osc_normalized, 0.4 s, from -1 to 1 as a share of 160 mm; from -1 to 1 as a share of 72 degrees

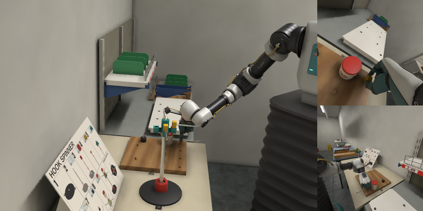R 176 -553 36, 4 -4 -100, -70 -71 0, 3, tips 15 34 124, 16 60 125, 7 44 69, -10 40 61, -21 40 55. Base. Camera 1223 509 764, -60 -72 -35, -78 62 6

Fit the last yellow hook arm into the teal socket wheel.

[0.349, 0.102, 0.386, 0.070, 0.063, 0.265, 1.00, 0.000, 0.000, 0.000, 0.000, 0.000, 0.000, 0.001, 0.001, -0.019, 0.001, 0.003, -0.018, -0.003, 0.006, -0.014, 0.000, 0.000, 0.000]
